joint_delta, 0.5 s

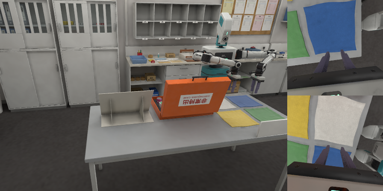R joints 100 16 -102 106 -83 79 -3, 377 -16 134, -1 0 -100, -100 -3 1, 46. L joints 104 58 -114 121 90 -76 -29, 383 251 105, 0 0 -100, -100 0 0, 46. Torso joints 339. Base. Camera 1871 -1205 823, -89 19 -41, 20 98 1

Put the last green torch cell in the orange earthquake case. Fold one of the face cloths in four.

R428371466375447456529500 L452483455480439567511500 T498 B500500500
